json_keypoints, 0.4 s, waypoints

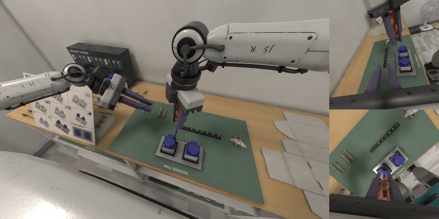R 386 52 217, -1 1 -100, -78 -62 0, 25. L 430 187 215, 26 -79 -55, -96 -18 -19, 20. Base. Camera 145 24 545, 64 21 -74, 31 -95 0
{"right": {"points": [387.1, 51.0, 337.4, 404.0, 66.1, 217.5, 369.0, 38.1, 217.4]}, "left": {"points": [399.3, 282.2, 281.6, 411.2, 183.4, 211.7, 449.6, 190.7, 219.2]}, "base": [0.0, 0.0, 0.000]}

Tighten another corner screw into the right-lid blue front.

{"right": {"points": [386.5, 53.7, 337.5, 388.5, 63.1, 217.5, 383.7, 43.7, 217.6]}, "left": {"points": [399.7, 282.6, 281.4, 411.6, 183.7, 211.5, 450.1, 191.1, 219.0]}}
